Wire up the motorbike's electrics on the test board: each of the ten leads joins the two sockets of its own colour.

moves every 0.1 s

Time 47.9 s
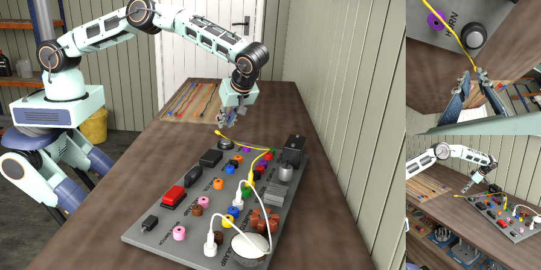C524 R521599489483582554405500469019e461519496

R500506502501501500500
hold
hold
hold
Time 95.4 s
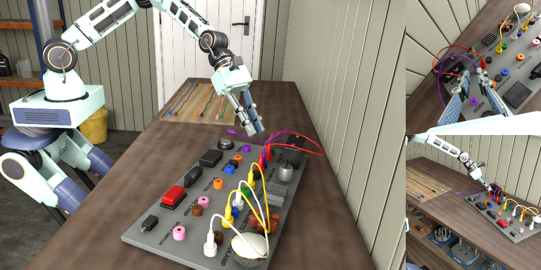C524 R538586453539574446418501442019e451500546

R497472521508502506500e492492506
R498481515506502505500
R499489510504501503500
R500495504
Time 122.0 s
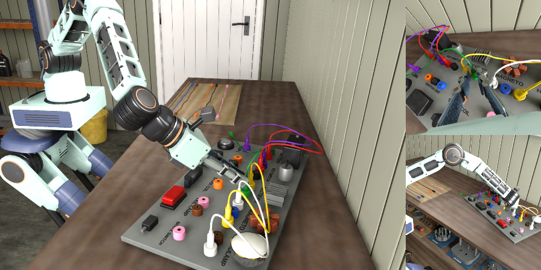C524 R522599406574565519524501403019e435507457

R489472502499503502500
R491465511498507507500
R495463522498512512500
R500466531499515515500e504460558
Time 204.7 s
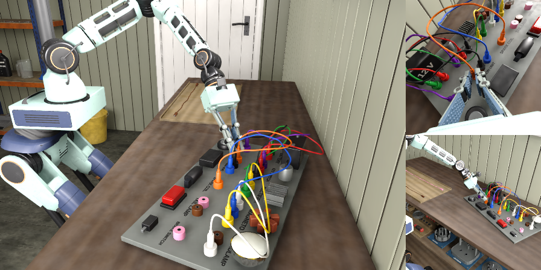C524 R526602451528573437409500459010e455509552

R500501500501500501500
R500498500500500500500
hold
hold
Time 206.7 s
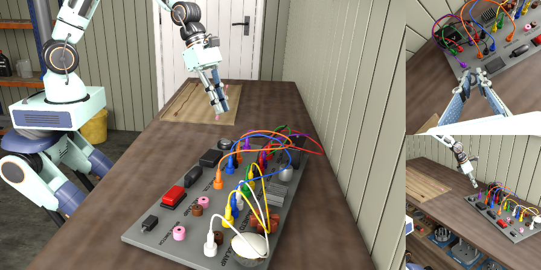C524 R515578469536589471437500422016e425473531

R485499530508478511500
R485502529507479512500
R485503530506479513500
R485504532505478513500
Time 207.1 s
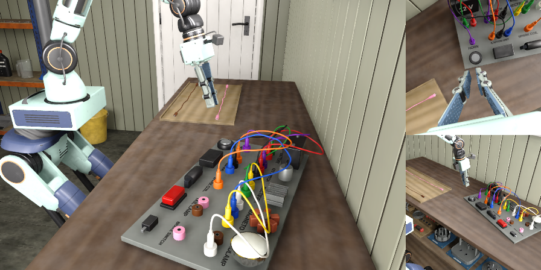C524 R508578482526596490465500406016e421470525

R485504531504479513500
R485504531503479513500
R487504531502479513500
R487504532501479514500
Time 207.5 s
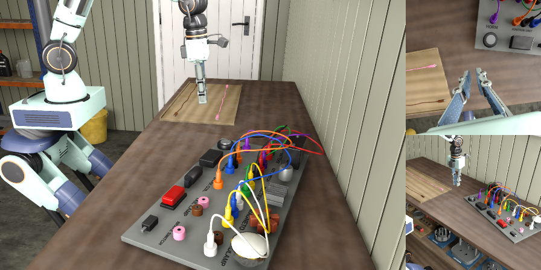C524 R503579494511599499492500400016e423471525

R487505533500479514500
R487505532498479513500
R487504533497478513500
R487505534496479513500
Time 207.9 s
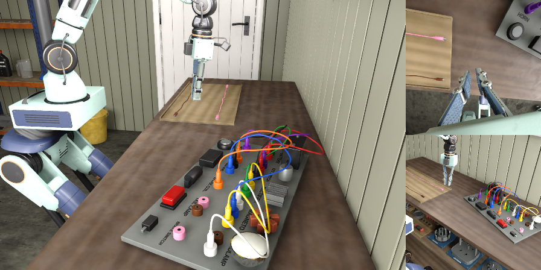C524 R496581510488599496529500404016e427474530

R487505534496479512500e508509522
R487505534495479512500
R487505535493479511500
R487506534492479511500
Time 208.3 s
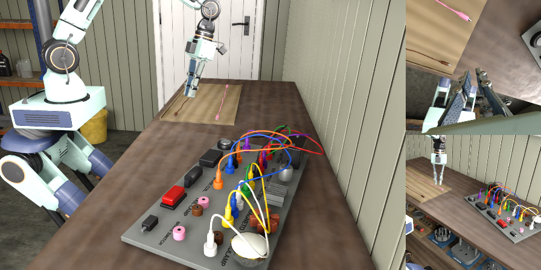C524 R491584525474595481557500418016e430478540

R487506535492479510500
R487509534491479509500
R487512533490479509500
R487515532489479508500
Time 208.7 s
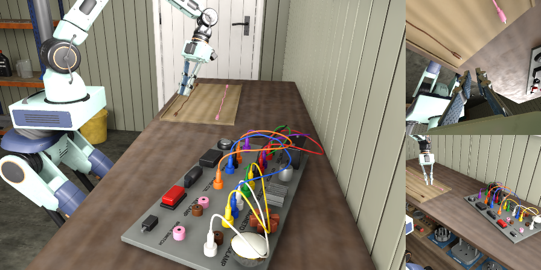C524 R485587540470586459581500441016e431484552

R488518530489479507500
R488520528489479506500
R490522526489481505500
R491520522491483503500
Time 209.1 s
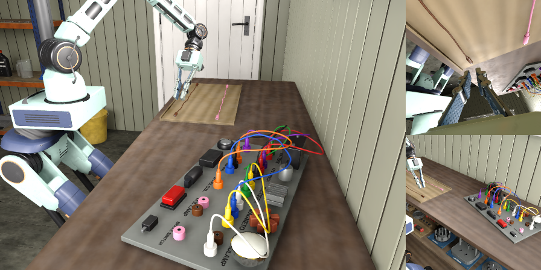C524 R480595551478576440594500465016e429493567

R493517516492486502500
R495512510495491501500
R497508506497495501500
R499503502e496504506
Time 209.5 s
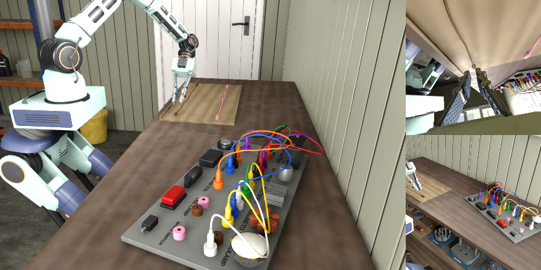C524 R478601558488568428599500483016e427498574

hold
R500500500
R500500500
hold
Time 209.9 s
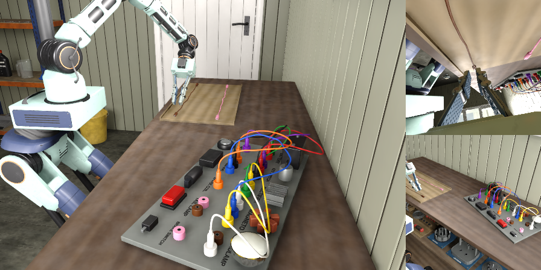C524 R478602558488568428599500483016e427498575

R500501497
R499502492
R499504484
R498505480
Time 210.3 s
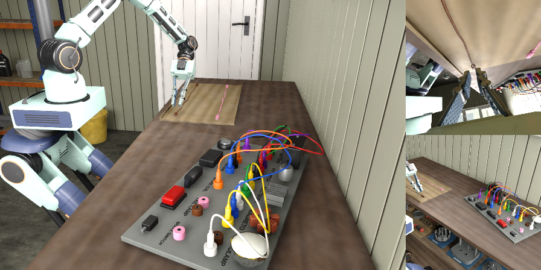C524 R477603553488568428599500483016e427497574

R498508480
R498509485
R499510492
R500510497
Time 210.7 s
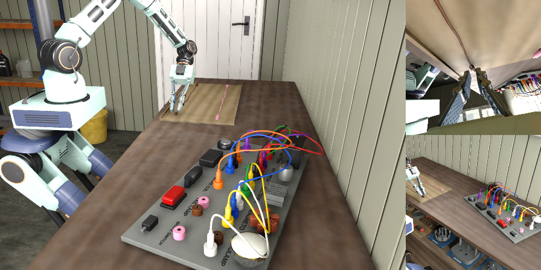C524 R477606548488568428599500483016e428497573

R500509500
R500507500
hold
R500502500
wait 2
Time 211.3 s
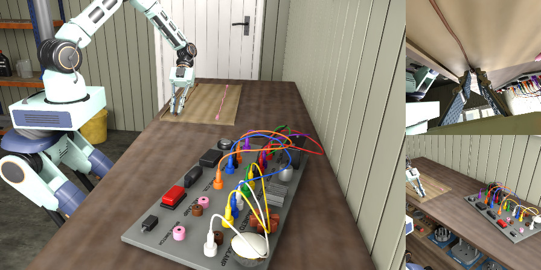C524 R477609548488568428599500483015e429499573

R500502500500500500485
hold
hold
hold
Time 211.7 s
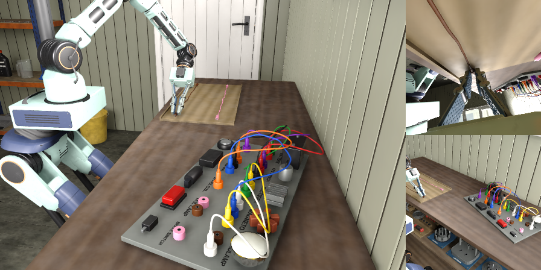C524 R477609548488568428599499483011e429499574

hold
hold
R499499500501500500500
R499494499502500500500
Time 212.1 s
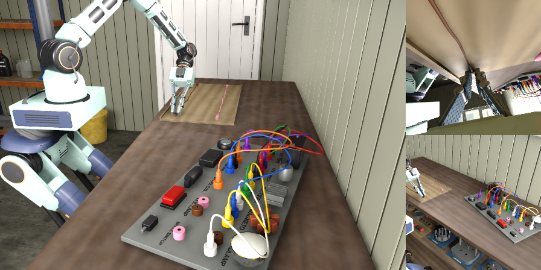C524 R477609548488568428599500483010e428498573

R499483495504500500500
R498472492506501499500
R496462485507504498500
R492457476508507498500
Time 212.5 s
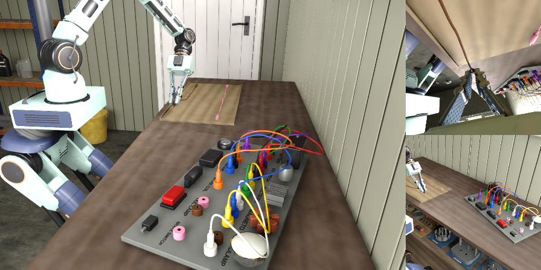C524 R475595543488576436598499480010e424487564

R489455468509510498500
R486455462510513498500
R485458456510514498500
R485464450510514497500
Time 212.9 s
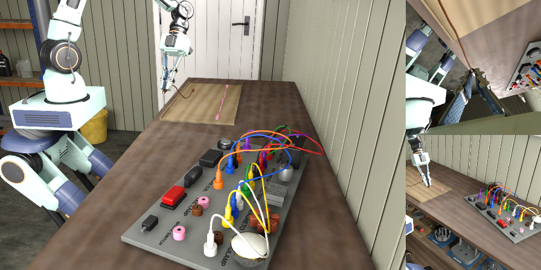C524 R469576525480585452592500462010e413471542

R485470447509514496500
R484474444509514495500
R484477443509513495500
R484478443508513495500
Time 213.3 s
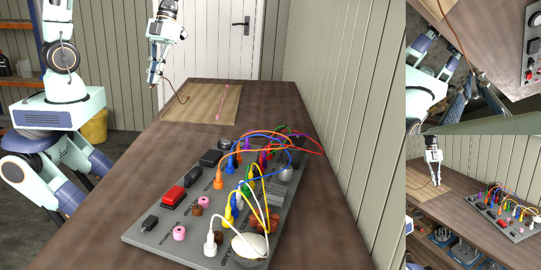C524 R462565500479593470583500444010e399463522

R485478442507514494500
R486478442507514493500
R486478441507513493500
R486479442507513493500
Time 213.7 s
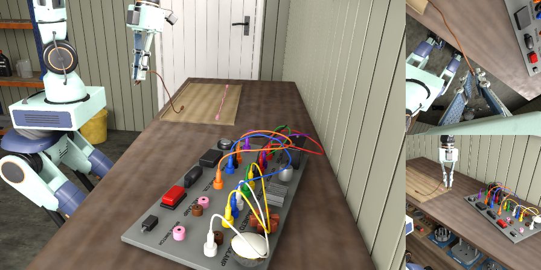C524 R455556474485598486569500428010e387462512

R487479442506514492500
R488479441506514492500
R490480440506514491500
R493483441505514491500e536503504
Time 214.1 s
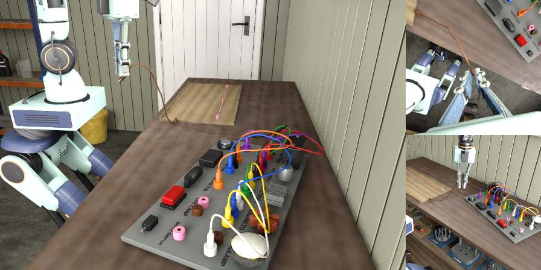C524 R450547448496600499552501415010e390462511

R499488441504515490500
R508493440504515489500
R516501442503515489500
R524508446503515489500
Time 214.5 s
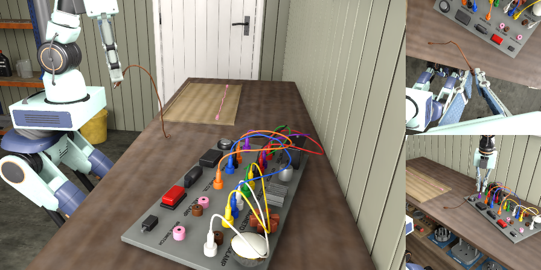C524 R453544426510599504534501406010e416468505

R531514453502514489500
R536519457501513489500
R540521460501513489500
R541522462501513489500
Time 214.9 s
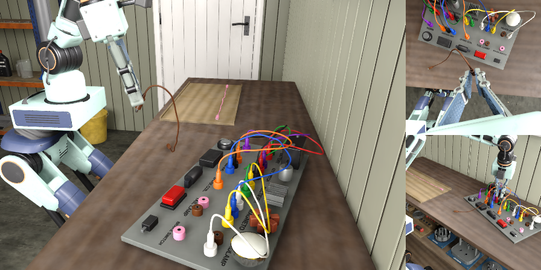C524 R470553404528596504513501401010e429479489

R541522463500513489500e518524473
R541521463499514489500e516524476
R541522464499514489500e513524477
R541522464499513489500e511524477
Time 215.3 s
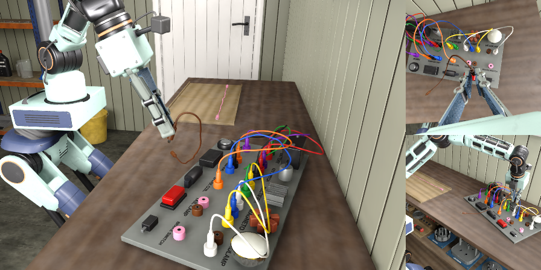C524 R486563388542591498494500400010e437491476

R542522465498513488500e510524479
R542523465498514488500e510525482
R537528470497514488500
R529537477496515488500
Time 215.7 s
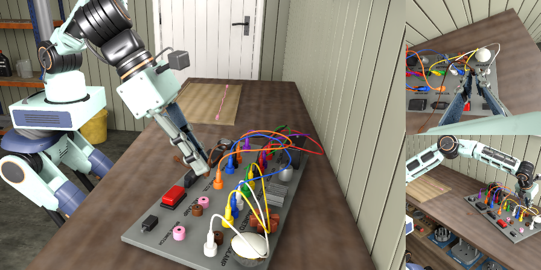C524 R502575373555582486475500403010e441502467

R519542487496515488500
R510540496496514490500
R504534501497511493500
R502527504498506497500e506503505
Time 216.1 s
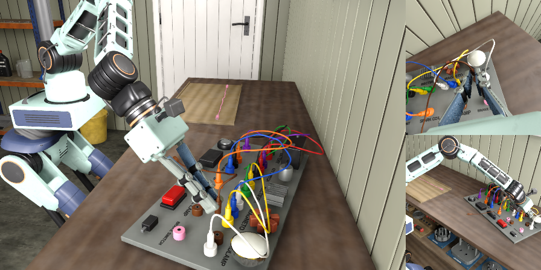C524 R506591370562573472458500409010e443504468

R502518503499503499500
R502512502
R501508502
hold
